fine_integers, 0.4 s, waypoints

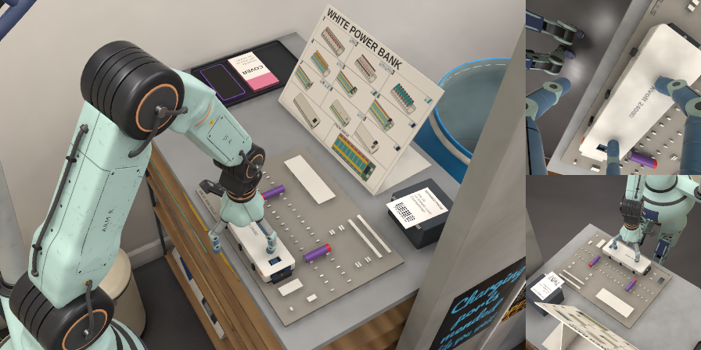R 349 126 53, 1 0 -100, 100 2 1, 114, tips 0 -65 147, 56 32 147, -57 32 146. Base. Camera 40 -531 1062, 32 59 -74, 88 -48 0
34877,12595,5252,21934,22419,152,11395,0,-6531,14654,5578,3182,14664,-5675,3249,14633,0,0,0

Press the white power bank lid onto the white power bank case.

34880,12575,4017,21960,22451,22,11376,0,-6560,14656,5618,3301,14652,-5597,3282,14687,19,-2,-1
